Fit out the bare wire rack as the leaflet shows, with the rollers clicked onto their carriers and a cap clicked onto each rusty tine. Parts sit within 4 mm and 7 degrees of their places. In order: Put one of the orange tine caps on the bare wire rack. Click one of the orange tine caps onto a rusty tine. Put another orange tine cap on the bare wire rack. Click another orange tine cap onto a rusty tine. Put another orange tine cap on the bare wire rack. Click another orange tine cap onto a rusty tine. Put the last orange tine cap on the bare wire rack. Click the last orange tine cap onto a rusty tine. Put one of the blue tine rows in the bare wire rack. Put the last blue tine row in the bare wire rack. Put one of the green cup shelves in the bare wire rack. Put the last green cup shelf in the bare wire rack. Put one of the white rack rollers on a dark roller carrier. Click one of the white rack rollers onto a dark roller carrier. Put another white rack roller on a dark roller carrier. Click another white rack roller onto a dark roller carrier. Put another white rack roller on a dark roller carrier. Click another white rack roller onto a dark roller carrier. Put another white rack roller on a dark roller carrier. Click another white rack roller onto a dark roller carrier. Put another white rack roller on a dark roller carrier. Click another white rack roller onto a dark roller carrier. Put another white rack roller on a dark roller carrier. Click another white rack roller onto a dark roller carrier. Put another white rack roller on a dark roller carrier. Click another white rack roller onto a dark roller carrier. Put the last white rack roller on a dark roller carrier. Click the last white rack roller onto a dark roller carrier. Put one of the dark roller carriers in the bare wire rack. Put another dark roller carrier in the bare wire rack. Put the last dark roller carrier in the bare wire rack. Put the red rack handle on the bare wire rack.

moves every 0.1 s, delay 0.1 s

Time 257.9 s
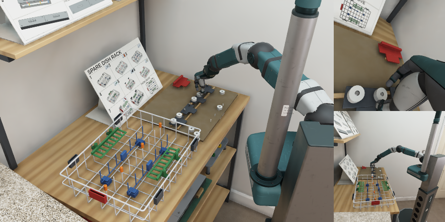C537 R540738616500600498464502593020t515522624i515571625m506544575e582641521

R500502500
R500503500
R500505500
R500506500
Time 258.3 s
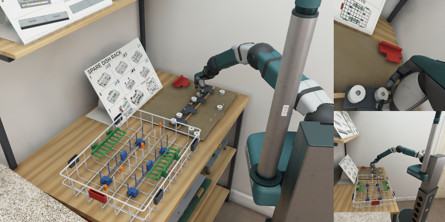C537 R540739616500600498464502593020t515522624i515571625m506544575e582641521

R500506500
R500505500
R501503500
hold
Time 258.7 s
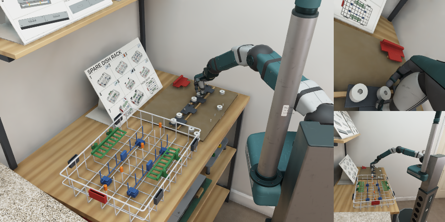C537 R540741616500600498464502593020t515522624i515571625m506544575e582643521

hold
R500500500
Rt500506500i500495500
hold
Rt500506500i500494500
Rt500505500i500494500
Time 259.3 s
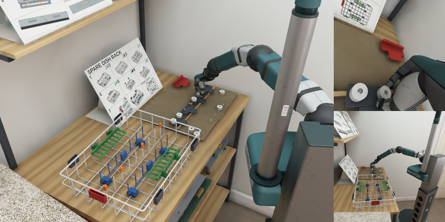C537 R540741616500600498464502593014t515526625i515567626m506544575e582643521

Rt500501500i500498500
Rt501504499i501495499m500500499
Rt501509497i501491497m500500497
Rt501511497i501490497
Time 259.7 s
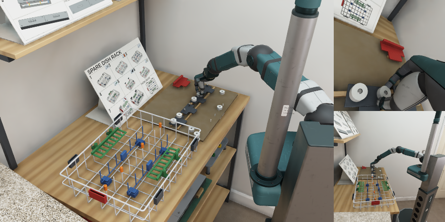C537 R540741616500600498464502593011t515528625i515565626m506544574e582643521

Rm500500497
Rt501512497i502489497m500500497
Rm500500497
Rm500500497
